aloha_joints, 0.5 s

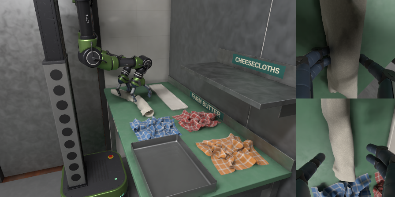R joints -17 -8 92 8 -110 17, 373 -128 885, 22 1 -97, 97 1 22, 81, tips 0 -50 145, 12 49 147, -12 49 147. L joints -12 -8 79 25 -107 36, 295 124 829, -6 -3 -100, -91 -41 7, 49, tips 0 32 145, 12 -34 147, -12 -32 147. Torso joints 827. Base. Camera 36 -1312 1393, 28 88 -39, 95 -31 -1
[-0.209, -0.136, 1.381, 0.444, -1.875, 0.625, 0.38, 0.000, 0.032, 0.145, 0.012, -0.034, 0.147, -0.012, -0.032, 0.147, -0.289, -0.134, 1.597, 0.137, -1.916, 0.294, 0.65, 0.000, -0.050, 0.145, 0.012, 0.049, 0.147, -0.012, 0.049, 0.147, 0.827, 0.000, 0.000, 0.000]

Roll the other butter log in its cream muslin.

[-0.193, -0.131, 1.387, 0.395, -1.872, 0.573, 0.27, 0.000, 0.011, 0.139, 0.012, -0.015, 0.143, -0.012, -0.016, 0.143, -0.289, -0.134, 1.597, 0.137, -1.915, 0.294, 0.65, 0.000, -0.050, 0.145, 0.012, 0.049, 0.146, -0.012, 0.049, 0.147, 0.827, 0.000, 0.000, 0.000]
